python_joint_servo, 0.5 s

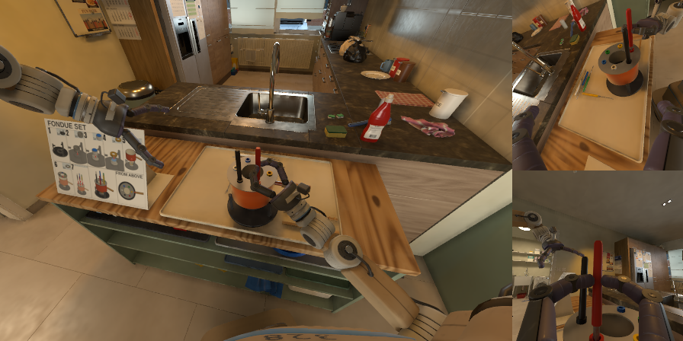R joints -2 13 -21 108 -6 20 105, 453 -106 265, 73 51 46, 58 -82 -2, 7, tips 0 -12 130, 0 12 131. L joints 101 24 -85 48 -66 39 114, 565 125 318, 17 -76 -63, -93 8 -35, 126, tips 0 92 134, 0 -92 135. Torso joints 534. Base. Head -13 44. Camera 99 -19 588, 70 -17 -69, -23 -97 0
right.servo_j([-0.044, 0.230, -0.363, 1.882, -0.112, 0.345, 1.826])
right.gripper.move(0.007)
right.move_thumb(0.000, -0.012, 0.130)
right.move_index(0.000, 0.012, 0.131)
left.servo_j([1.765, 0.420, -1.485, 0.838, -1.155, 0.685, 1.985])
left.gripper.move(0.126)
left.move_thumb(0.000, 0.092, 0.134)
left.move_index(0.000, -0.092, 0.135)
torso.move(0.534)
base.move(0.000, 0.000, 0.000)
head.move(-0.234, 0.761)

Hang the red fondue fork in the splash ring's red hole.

right.servo_j([-0.048, 0.226, -0.368, 1.833, -0.113, 0.394, 1.813])
right.gripper.move(0.000)
right.move_thumb(0.000, -0.004, 0.125)
right.move_index(0.000, 0.000, 0.125)
